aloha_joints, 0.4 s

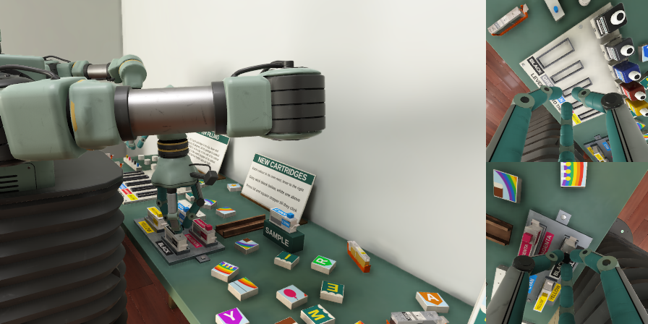R joints 97 33 -100 141 -126 102 83, 326 -125 70, 7 -3 -100, -99 11 -8, 12, tips 0 -14 146, 12 7 147, -13 7 146. L joints 101 73 -93 118 -123 117 5, 395 383 129, 0 0 -100, 100 -2 0, 17, tips 0 16 147, 14 -8 147, -14 -9 146. Torso joints 267. Base. Camera 42 -746 390, 56 79 -26, 82 -56 5
[1.765, 1.270, -1.615, 2.051, -2.146, 2.048, 0.083, 0.12, 0.000, 0.016, 0.147, 0.014, -0.008, 0.147, -0.014, -0.009, 0.146, 1.698, 0.575, -1.741, 2.467, -2.199, 1.779, 1.446, 0.08, 0.000, -0.014, 0.146, 0.012, 0.007, 0.147, -0.013, 0.007, 0.146, 0.267, 0.000, 0.000, 0.000]

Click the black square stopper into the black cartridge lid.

[1.765, 1.270, -1.615, 2.052, -2.146, 2.048, 0.083, 0.12, 0.000, 0.016, 0.147, 0.014, -0.009, 0.146, -0.014, -0.009, 0.146, 1.683, 0.546, -1.769, 2.468, -2.251, 1.800, 1.498, 0.00, 0.000, -0.012, 0.146, 0.010, 0.006, 0.146, -0.010, 0.005, 0.145, 0.267, 0.000, 0.000, 0.000]
